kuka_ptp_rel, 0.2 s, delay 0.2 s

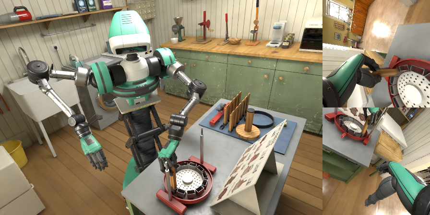R joints 25 116 -48 135 -119 20 -141, 367 -346 136, 0 -1 -100, 96 26 0, 96, tips 15 -12 123, 21 105 125, 4 106 125, -12 107 122, -28 104 102. L joints 73 13 -71 71 64 -49 -43, 622 -79 145, 48 5 -88, -8 100 1, 10, tips 16 -34 124, 24 -59 125, 7 -59 125, -10 -42 56, -22 -42 51. Torso joints 258. Base. Camera 1156 -315 808, -80 33 -50, 43 90 -10

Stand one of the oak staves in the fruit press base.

L: GRIP(12.9)
L: SET_thumb({thumb_x -0.3, thumb_y 3.2, thumb_z 0.4})
L: SET_index({index_x 0.0, index_y -2.0, index_z 0.4})
L: SET_middle({middle_x -0.2, middle_y -2.1, middle_z 0.4})
